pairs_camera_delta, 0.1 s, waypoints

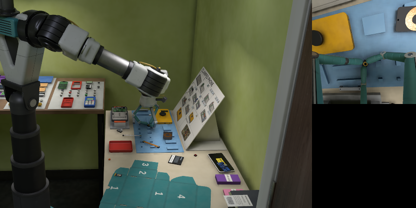R -31 124 1966, 5 86 51, -56 45 -70, 12, tips 0 -10 166, 12 6 167, -13 6 166. Base. Camera 1677, 4 -92 -39

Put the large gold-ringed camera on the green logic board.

position x=-1 y=-11 z=-2 rotation rx=-0.1 ry=+0.5 rz=+0.1 grip=-12 thumb thumb_x=+0 thumb_y=+0 thumb_z=+0 index index_x=-4 index_y=-1 index_z=-2 middle middle_x=+3 middle_y=-1 middle_z=+0 | base forward=+0 left=+0 turn_left=+0.0
